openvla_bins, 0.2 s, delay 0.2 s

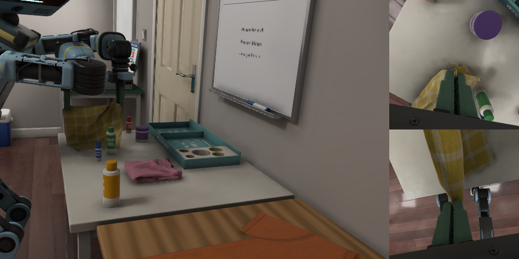R -494 -92 1389, -11 94 33, 37 35 -86, 2. L -305 -117 1467, -6 97 25, 73 22 -65, 3. Base. Camera 1248, 7 -96 -26

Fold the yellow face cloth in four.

124 133 139 125 128 128 12 123 134 140 129 120 126 0 128 128 128
